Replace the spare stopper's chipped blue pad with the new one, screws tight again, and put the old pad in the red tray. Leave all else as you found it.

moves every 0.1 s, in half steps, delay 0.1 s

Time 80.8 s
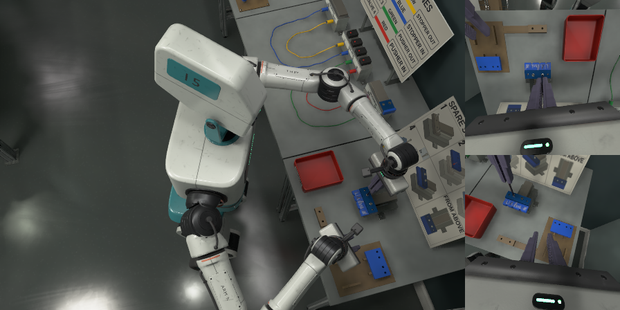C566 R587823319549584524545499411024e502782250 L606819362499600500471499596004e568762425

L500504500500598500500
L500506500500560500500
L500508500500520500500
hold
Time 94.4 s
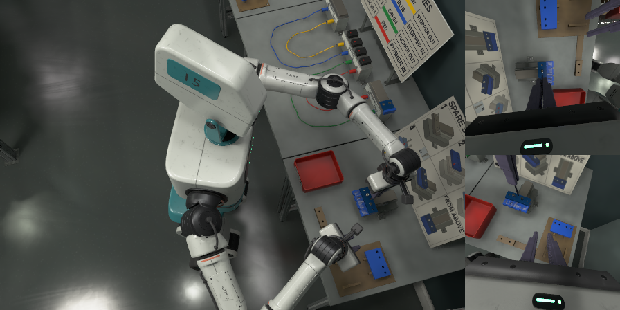C566 R587823319549584524545499411024e502782250 L607818357500600500403500476004e567762419

L501500496500608500500
L501500496500606500500
L501500496500606500500
L501500496500608500500
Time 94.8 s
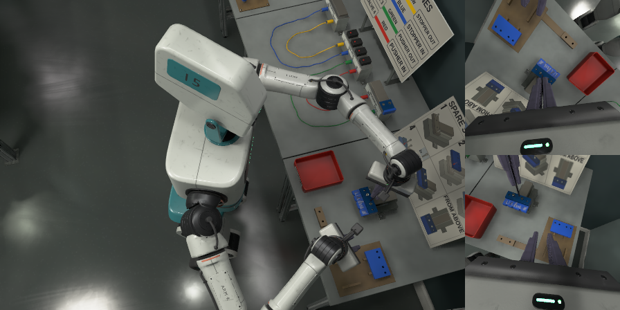C566 R587823319549584524545499411024e502782250 L607818356499600500416499555004e567761418

L500500494500608500500
L500500494500606500500e497502494
L501500496500606500500
L501500496500602500500
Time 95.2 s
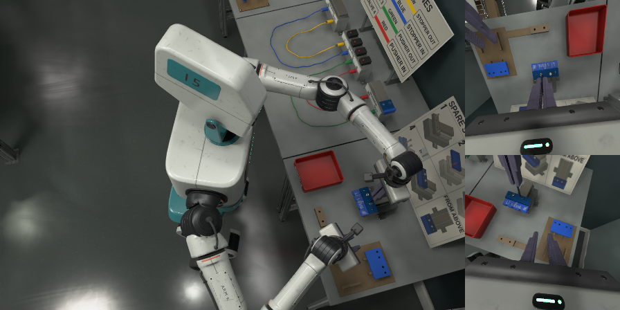C566 R587823319549584524545499411024e502782250 L608818355500600500484500599004e566761416

L501500496500590500500
L500500497500576500500
L500502497500556500500
L501502496500536500500
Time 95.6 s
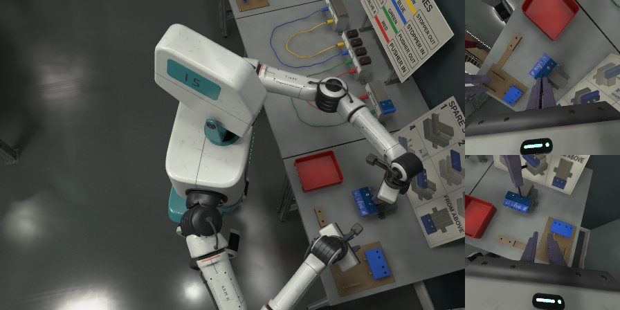C566 R587823319549584524545499411024e502782250 L608818354500600500551500586004e566760415

L501502499500518500500
L500502500
hold
hold
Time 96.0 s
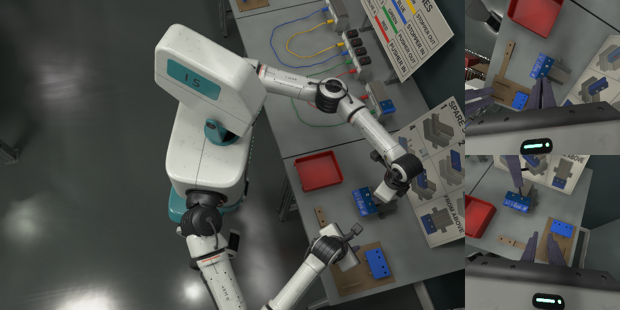C566 R587823319549584524545499411024e502782250 L608818354500600500565500576004e566760415

hold
L500504500500502500500
L501508501500508500500
L501506501500510500500
L500502500500510500500
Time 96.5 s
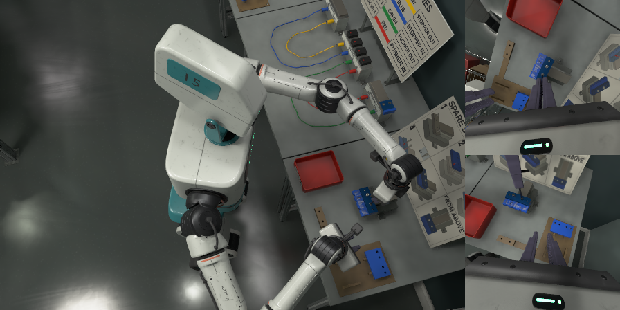C566 R587823319549584524545499411024e502782250 L608819354500600500567500574004e566761415

L500500500500494500500
L500502500500464500500
L500502500500444500500
L500502500500438500500
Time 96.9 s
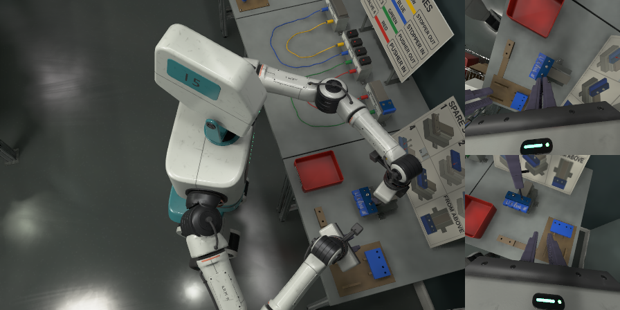C566 R587823319549584524545499411024e502782250 L608820354500600500560500580004e566761415

L500500500500436500500
L500502500500438500500
L500502500500438500500
L500502500500436500500
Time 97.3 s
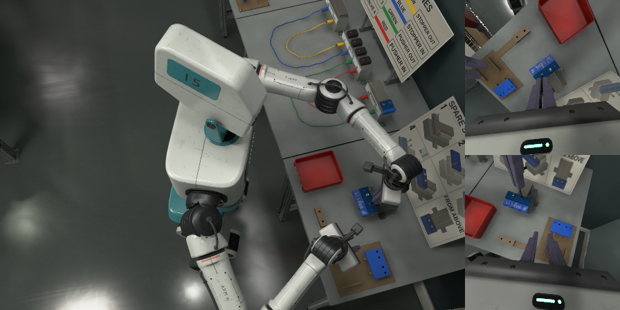C566 R587823319549584524545499411024e502782250 L608820354500600500516500599004e566761415

L500502500500438500500
L500502500499438499500
L500502500499452499500
L500500500500478500500
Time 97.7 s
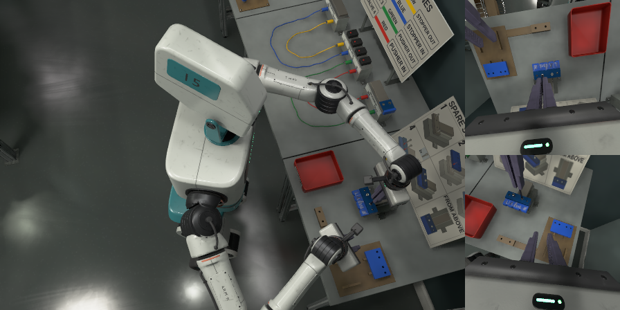C566 R587823319549584524545499411024e502782250 L608821354500600500468500595004e566762415

hold
hold
hold
L500500500500478500500
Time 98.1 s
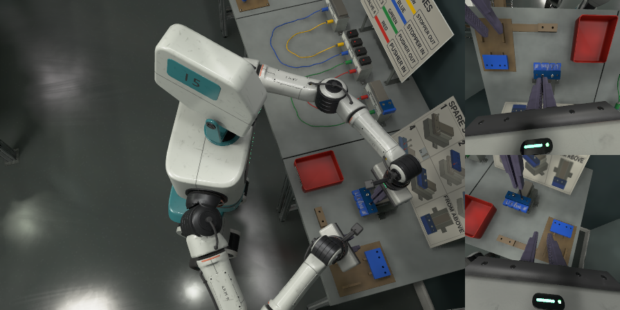C566 R587823319549584524545499411024e502782250 L608821354500600500459500591004e566762415

L500500500500442500500
L500500500500418500500
L500502500500412500500
L500502500500410500500
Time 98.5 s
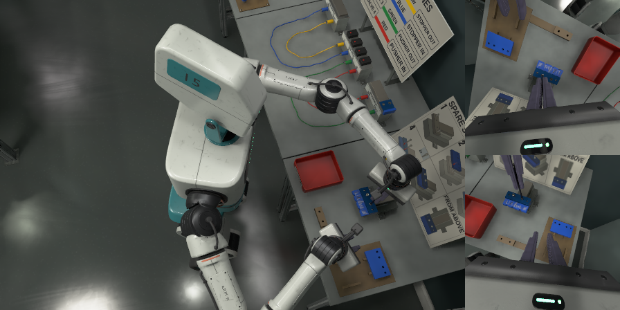C566 R587823319549584524545499411024e502782250 L608821354500600500422500563004e566762415

L500502500500410500500
L500502500500410500500
L500502500500410500500
L500500500500412500500
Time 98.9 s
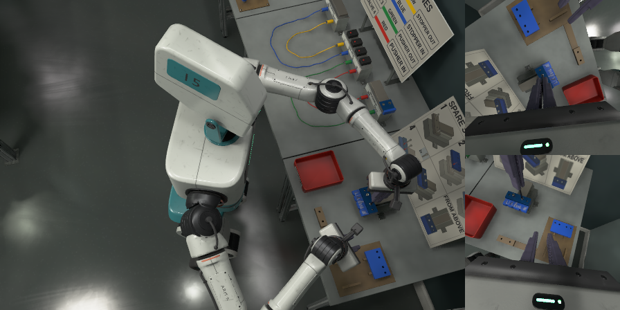C566 R587823319549584524545499411024e502782250 L608821354499600500400499498004e566762415

L500500500500412500500
L500498500500410500500
L500500500501410499500
L500500500501410499500
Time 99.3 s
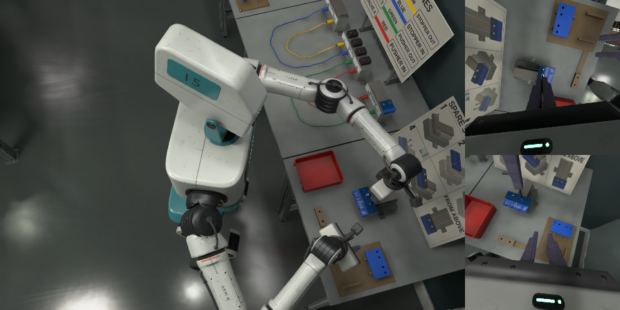C566 R587823319549584524545499411024e502782250 L608821354499600500424499435004e566762416

L500500500500410500500
L500500500500410500500
L500502500500412500500
L500502500500412500500
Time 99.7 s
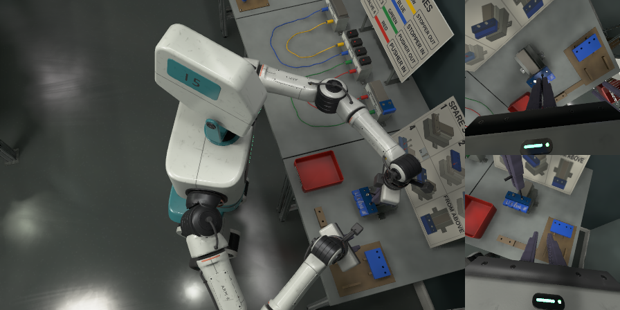C566 R587823319549584524545499411024e502782250 L608821354500600500483500401004e566763416

L500502500500410500500
L501502499501410501500
L501502499501410501500
L500502500500410500500
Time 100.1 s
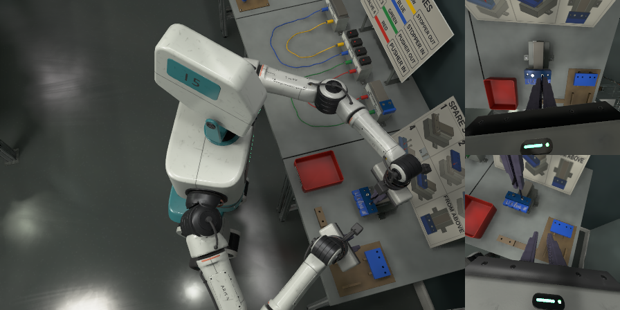C566 R587823319549584524545499411024e502782250 L608821354499600500550500413004e566763415

L500502500501412499500
L500502500500412500500
L500502500500410500500
L500502500500410500500
